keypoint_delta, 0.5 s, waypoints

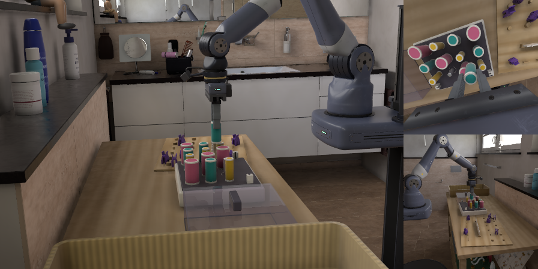R 32 294 1378, 0 100 1, -10 -1 100, 29. Base. Camera 1256, -1 23 97, 100 3 0

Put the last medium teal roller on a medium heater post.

R522507422500501505502501493 B500500500
